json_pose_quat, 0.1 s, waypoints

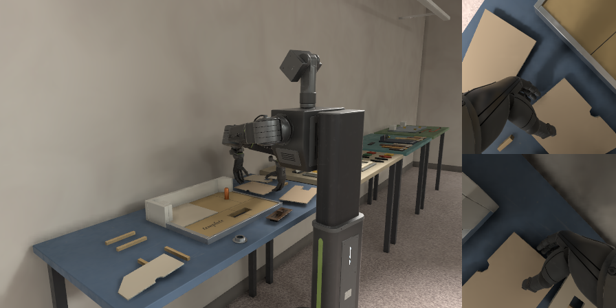R 550 -88 35, -70 -11 -70, 70 11 -71, 61, tips 13 3 105, 17 76 106, 4 77 105, -10 77 102, -23 78 91. L 370 -115 39, 79 10 -61, 60 9 79, 62, tips 13 -2 105, 17 -76 105, 4 -77 105, -11 -77 102, -24 -79 90. Base. Camera -800 1091 527, 76 -62 -19, -63 -77 -2
{"right": {"position": [0.550, -0.088, 0.035], "rotation": [0.251, -0.602, -0.700, 0.292], "gripper": 0.061, "thumb": [0.013, 0.003, 0.105], "index": [0.017, 0.076, 0.106], "middle": [0.004, 0.077, 0.105], "ring": [-0.010, 0.077, 0.102], "little": [-0.023, 0.078, 0.091]}, "left": {"position": [0.370, -0.115, 0.039], "rotation": [0.295, 0.586, 0.679, 0.331], "gripper": 0.062, "thumb": [0.013, -0.002, 0.105], "index": [0.017, -0.076, 0.105], "middle": [0.004, -0.077, 0.105], "ring": [-0.011, -0.077, 0.102], "little": [-0.024, -0.079, 0.090]}, "base": [0.000, 0.000, 0.000]}

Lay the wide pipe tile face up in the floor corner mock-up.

{"right": {"position": [0.548, -0.089, 0.019], "rotation": [0.249, -0.602, -0.700, 0.292], "thumb": [0.013, 0.002, 0.105], "index": [0.018, 0.076, 0.106], "middle": [0.003, 0.076, 0.105], "little": [-0.023, 0.079, 0.091]}, "left": {"position": [0.372, -0.114, 0.022], "rotation": [0.297, 0.583, 0.680, 0.331], "ring": [-0.011, -0.076, 0.102]}}
